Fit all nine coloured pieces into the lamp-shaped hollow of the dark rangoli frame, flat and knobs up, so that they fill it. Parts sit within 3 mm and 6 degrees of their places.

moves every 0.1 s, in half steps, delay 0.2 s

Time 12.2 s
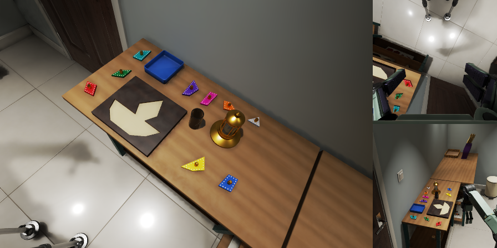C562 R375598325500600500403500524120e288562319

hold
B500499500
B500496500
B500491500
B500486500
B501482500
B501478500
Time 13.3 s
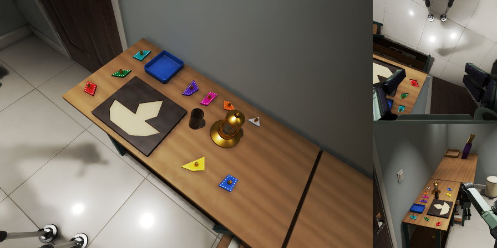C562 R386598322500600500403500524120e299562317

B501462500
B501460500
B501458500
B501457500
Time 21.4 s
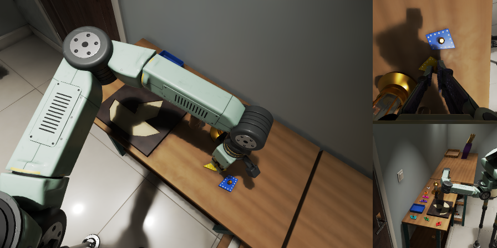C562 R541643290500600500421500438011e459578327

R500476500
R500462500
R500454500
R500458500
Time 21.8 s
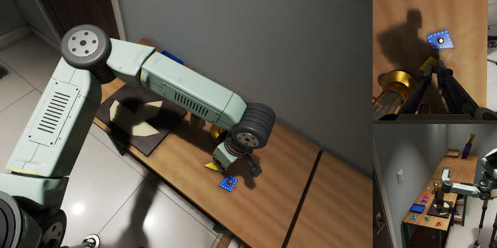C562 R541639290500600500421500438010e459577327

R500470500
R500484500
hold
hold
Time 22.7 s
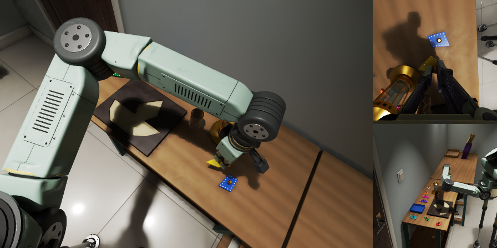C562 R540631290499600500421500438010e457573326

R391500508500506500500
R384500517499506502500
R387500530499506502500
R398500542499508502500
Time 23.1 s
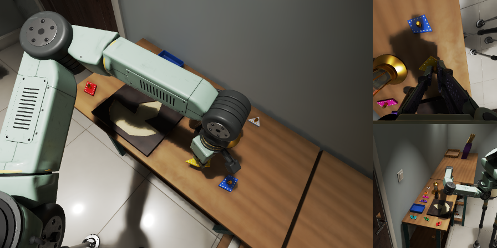C562 R522631290501600501419501441010e440573328

R410500553499508502500
R420500566500506503500
R431500578500506503500
R443500589500506503500
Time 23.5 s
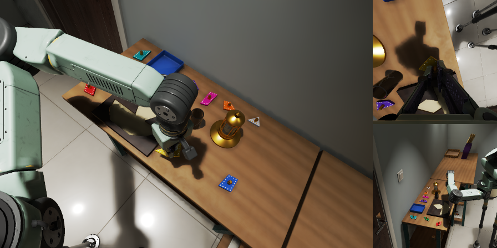C562 R500631299501600500416501445010e414578326

R458500603500506503500
R467500614502508501500
R480500614
R490502606502504501500
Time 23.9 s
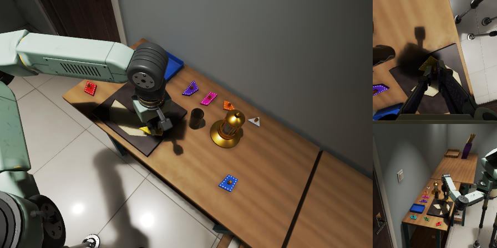C562 R488631318500600499414500449010e399583322

R497512586502504501500
R501524560503504500500
R502528531
R502522511
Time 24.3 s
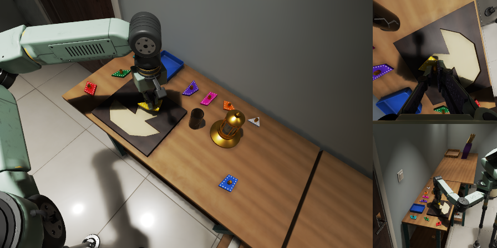C562 R485632340500600499412499452010e398586322

R502512501500500500500
hold
hold
hold
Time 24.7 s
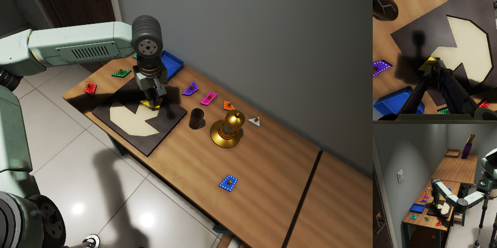C562 R485637344500600500412500453010e398589323

R500502500
R500506500
R500510500
R500510500
R500510503
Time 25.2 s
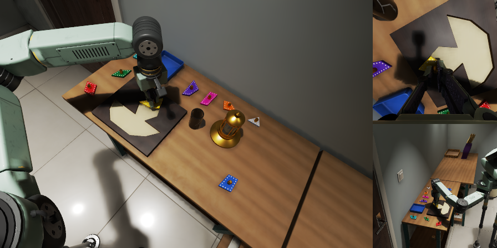C562 R485638344500600500412500453010e398589323

R500508503
R500506503
R500504500
hold
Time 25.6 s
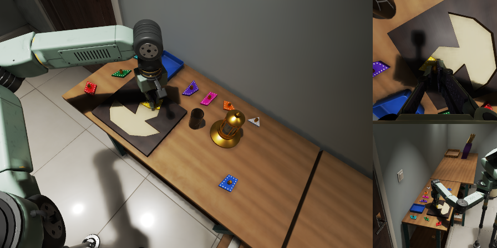C562 R485640344500600500412500453010e398590323

hold
R500502500500500500513
hold
hold
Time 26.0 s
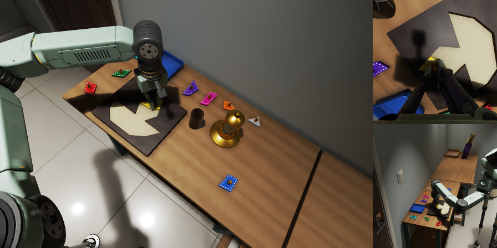C562 R485640344500600500412500453010e398590323

hold
hold
hold
R500498500
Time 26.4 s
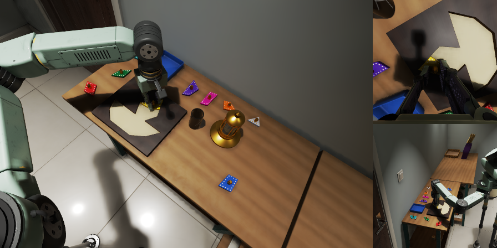C562 R485640344500600500412500453024e398590323

R500488500
R500474500500500500507
R505458504500498500500
R513448507500496500510
R529460514500490500500e530464507
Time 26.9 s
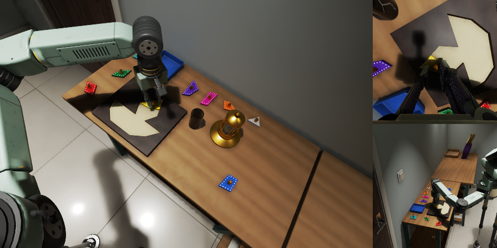C562 R485636344500600500412500453026e398589323

R550480524500482500500
R575494532500474500500
R593500535500468500500
R607500530500462500500
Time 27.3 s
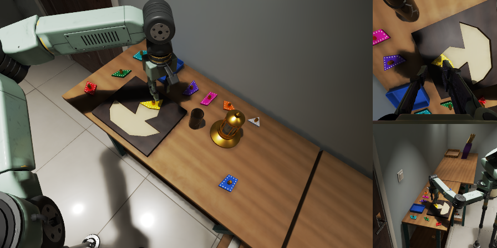C562 R494629348500600500417500444034e405583325

R610500522503462500500
R613500515503462500500
R610500505501462498500
R614500496501460498500
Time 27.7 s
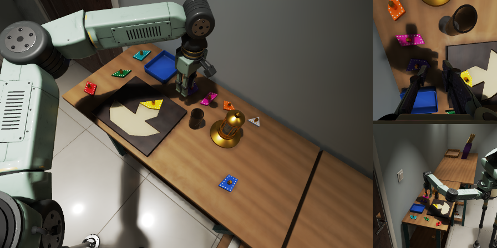C562 R516629354499600499435499424034e428580330

R613500490503460500500
R602500482503466500500
R584502479501472498500
R558502485501480498500
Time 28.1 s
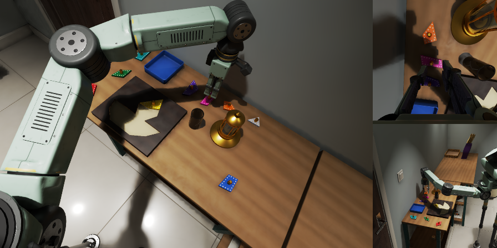C562 R540629352499600499459499409034e452579329

R537502490501488498500
R518500496501494498500
hold
R500500500
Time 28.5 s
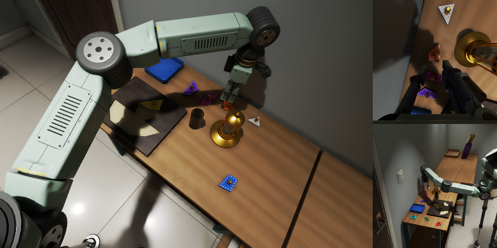C562 R552629349500600499471499404034e465580326

hold
hold
R507510497
R515522496
R519534494
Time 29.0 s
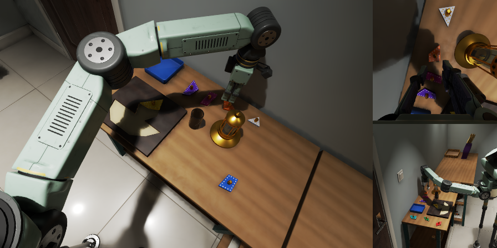C562 R552629349500600500472500404034e465580326

R519542494
R512544497
R508542499500500500488
R504530498
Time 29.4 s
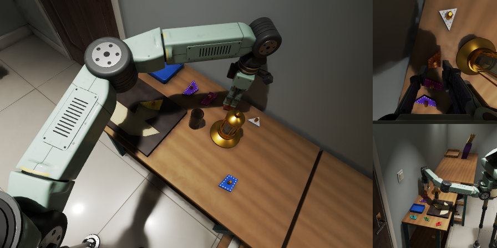C562 R555636348500600500472500404034e468583325

R501518498
hold
R500502500
R500500500500500500484
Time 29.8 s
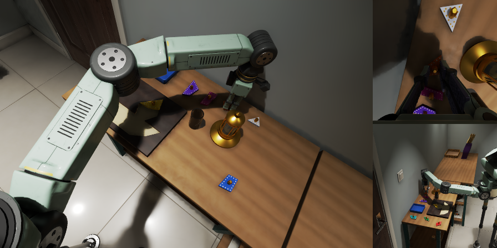C562 R556643348500600500472499404022e469586326

hold
hold
R500500500
hold
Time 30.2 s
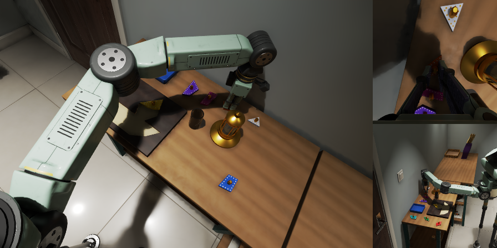C562 R556643348500600500472500404012e469586326

hold
R500498500
R500490500
R500478500
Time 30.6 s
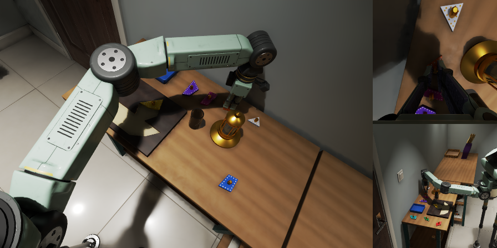C562 R556643348500600500472500404010e469586326

R500464500
R500454500
R500458500
R500466500
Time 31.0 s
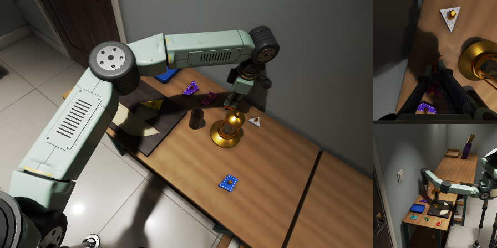C562 R556638348500600500472500404010e469584325

R500484500
R500494500
R500500500
hold
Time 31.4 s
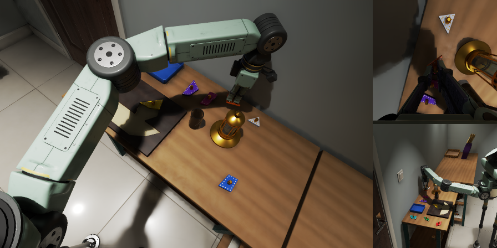C562 R556631348500600500472500404010e470581324

R499498502
R488488506500506500500
R473472513500512500500
R449450523501526498500
R426434531500540500500
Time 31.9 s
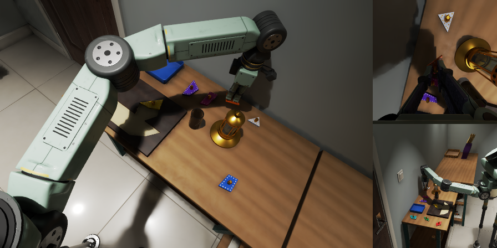C562 R555630349500600500469500405010e469580325

R403442531499552502500
R392462526499560502500
R387482517499564502500
R386494504499564502500
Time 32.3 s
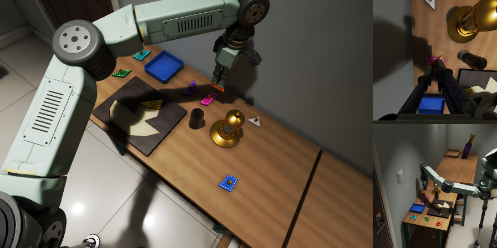C562 R538618355500600500440500420010e456575327

R391500488499564502500
R393502474499564502500
R395502461499566502500e392506486
R397502448499566502500e393492474
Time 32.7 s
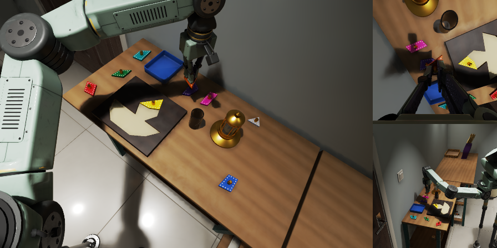C562 R514616355501600501410501456010e432575329

R405510436496562502500e398500471
R417524430496556502500
R434546438497546500500e423522474
R454562452499532502500e444508475
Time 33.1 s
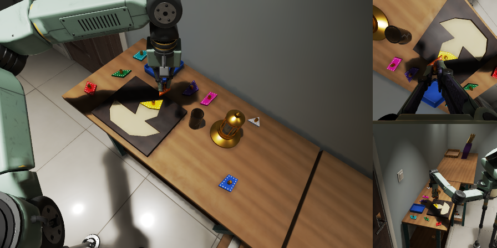C562 R493618343501600501400501501010e409575324

R473572468499520502500e466514485
R489568487497508500500e484526498
R497552498
R500530500
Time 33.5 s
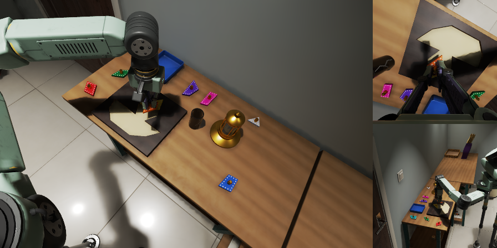C562 R484631334500600501402500522010e396579319

R501514498
hold
hold
hold
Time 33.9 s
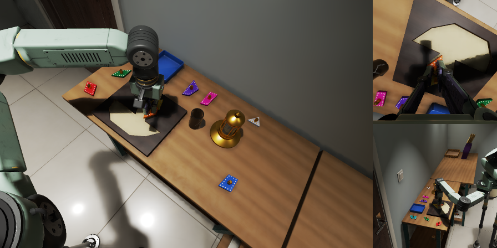C562 R484637334500600500402500522010e395583320

R500500500
R498504499
R498506499500498500500
R500508500
R503510500
R507510500
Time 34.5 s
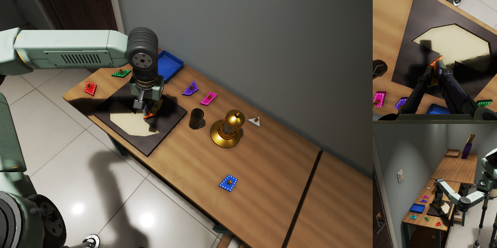C562 R484638334500600500402500521010e395583320

R507506500
R504504501
hold
R500502500
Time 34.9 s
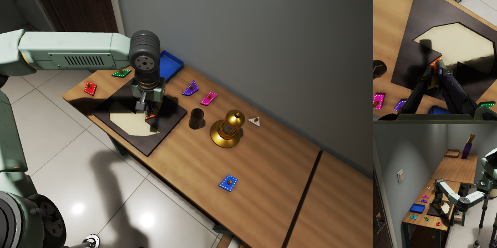C562 R485640334500600500402500521010e396584321

hold
hold
R500500500500500500513
hold
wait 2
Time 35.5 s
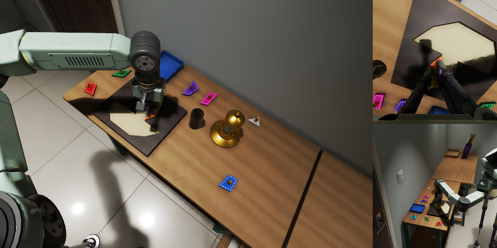C562 R485640334500600500402500521011e396584321

hold
hold
R500494500
R500480500
R502464497500498500509
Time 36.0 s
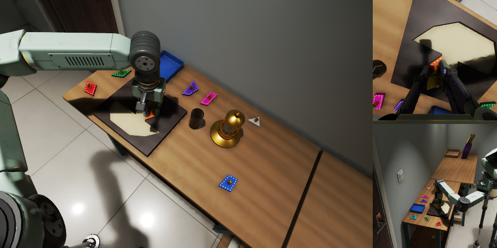C562 R485640334500600500402500521023e396584321

R509450491500494500500
R522452479500486500510
R544472460500472500500
R564490442500460500500
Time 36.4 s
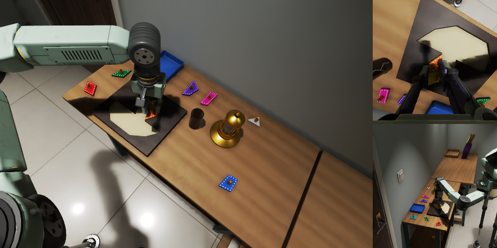C562 R486633333500600500402500519029e396580320

R580500427500448500500
R587500417500442500500
R590500412500438500500e600482523
R593500412500438500500e607496523
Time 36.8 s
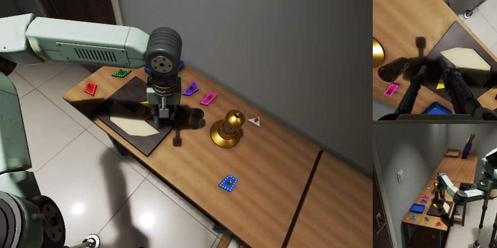C562 R498629322500600500400500491034e408573323

R596500411498438499500e616508520
R591500415500438497500e616502507
R592500414500438497500e619510502
R590500417498440499500e617504491
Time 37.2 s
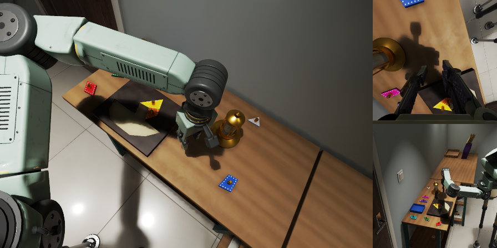C562 R518629302499600500415499448034e432570327

R582500424498444499500e606500483
R563500440501456498500e585514485
R544500460501470498500e556516491
R526500477500482497500
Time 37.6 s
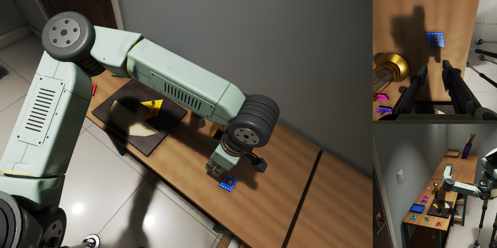C562 R537629284499600500445499416034e457570325

R511500491
R501500498500498500500
hold
R500500500
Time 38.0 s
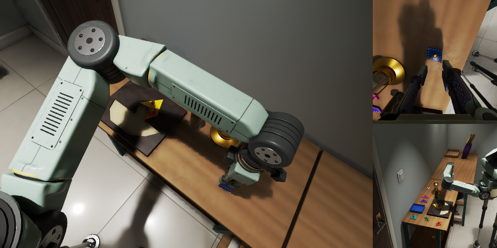C562 R544629278500600500459500409034e465572323

R504504498
R511514495
R517526493
R520538492
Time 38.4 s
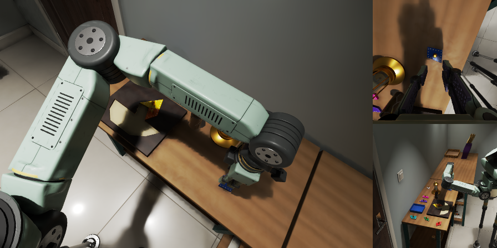C562 R544629278500600500459500409034e466572323

R517546493
R511542495
R505536496498500499488
R501524498
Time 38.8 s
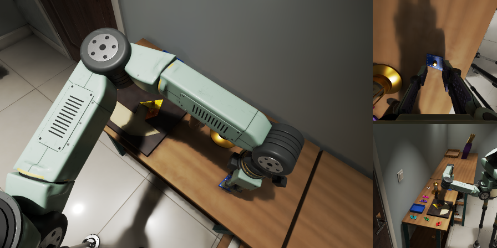C562 R548637276499600500459500409034e470575323

R500514500
hold
hold
R500500500501500498484
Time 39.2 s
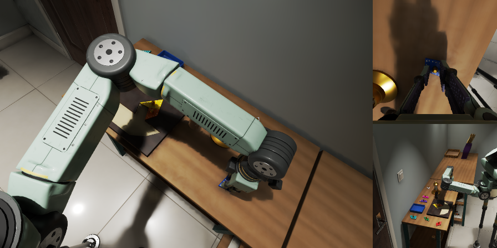C562 R548643276500600500459499409022e471578323

hold
hold
hold
hold
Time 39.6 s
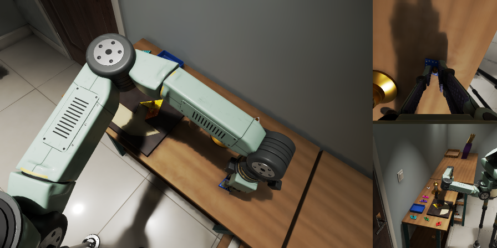C562 R548643276501600500459500409012e471578323

hold
hold
R500492500
R500480500
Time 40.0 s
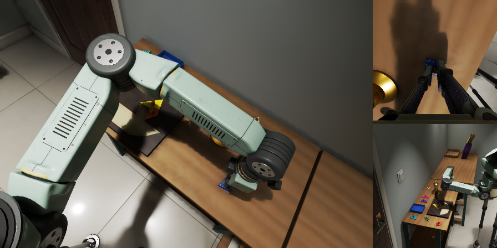C562 R548643276501600500459500409010e471578323

R500464500
R500452500
R500456500
R500468500
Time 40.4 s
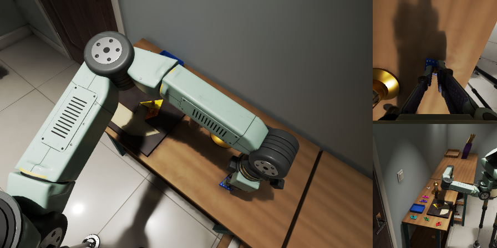C562 R548639276501600500459500409010e470576323

R500482500
hold
hold
hold
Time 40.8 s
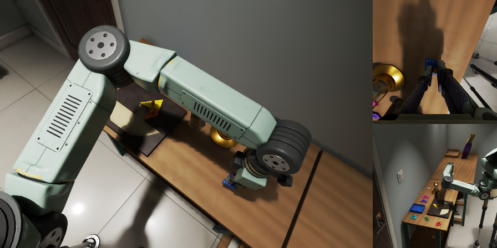C562 R548631276501600500459500409010e470573322

R490500507499504502500
R474500518499510502500
R451500534500520500500
R429500547500530500500
